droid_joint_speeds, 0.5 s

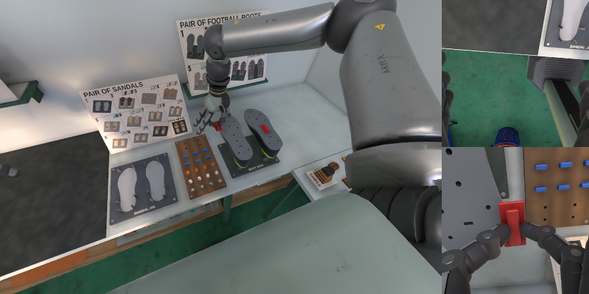R joints 112 31 -118 92 -71 18 61, 578 -184 182, 1 4 -100, 1 100 4, 8, tips 0 -13 144, 23 84 143, 0 12 147, -23 84 143. L joints -15 133 16 109 -71 37 -142, 453 424 333, 0 0 -100, 0 -100 0, 126, tips 0 76 145, 23 -74 147, 0 -74 147, -23 -74 147. Torso joints 760. Base. Head -21 53. Camera 124 -26 660, 56 -22 -80, -36 -93 0

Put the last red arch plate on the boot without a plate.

[0.07, 0.41, -0.09, 0.46, 0.03, -0.17, 0.02, 1.00, 0.000, 0.000, 0.000, 0.000, 0.000, 0.000, 0.000, 0.000, 0.000, 0.000, 0.000, 0.000, -0.01, 0.00, 0.00, -0.01, 0.00, 0.00, 0.00, 0.00, 0.000, 0.000, 0.000, 0.000, 0.000, 0.000, 0.000, 0.000, 0.000, 0.000, 0.000, 0.000, -0.001, 0.000, 0.000, 0.000, 0.00, 0.00]
